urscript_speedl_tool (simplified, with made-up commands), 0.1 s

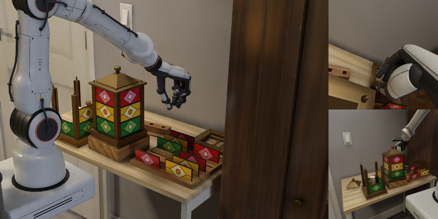R 41 670 1708, 11 99 7, 79 -13 60, 9, tips 22 51 177, 34 82 178, 9 82 178, -14 57 94, -30 55 85. Base. Camera 850, 1 38 93, 100 -1 0

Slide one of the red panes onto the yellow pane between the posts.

speedl(in_tool([-0.065, -0.001, 0.021, -0.01, 0.05, -0.25]), a=5)
rq_move(238)
set_thumb([0.000, 0.000, 0.000])
set_index([0.000, 0.000, 0.000])
set_middle([0.000, 0.000, 0.000])
set_ring([0.000, 0.000, 0.000])
set_little([0.000, 0.000, 0.000])
set_base([0.000, 0.000, 0.00])
